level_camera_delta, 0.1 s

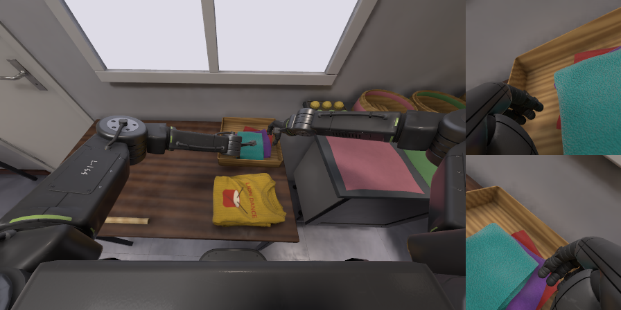R 165 495 447, -19 98 -2, -13 0 99, 50, tips 13 8 104, 18 70 105, 4 71 106, -11 71 102, -24 73 92. L 10 564 445, 18 98 11, 29 5 -96, 81, tips 13 11 103, 18 -89 104, 3 -90 106, -11 -90 102, -24 -87 86. Base. Head 0 54. Camera 1383, 0 81 59, 100 0 0

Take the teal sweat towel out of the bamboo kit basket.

R500500500500500500501t500500500i500500500m500500500r501500500l500500500 L500509500t500500501i500499500m500500500r500500500l500500500 B500500500 E501500
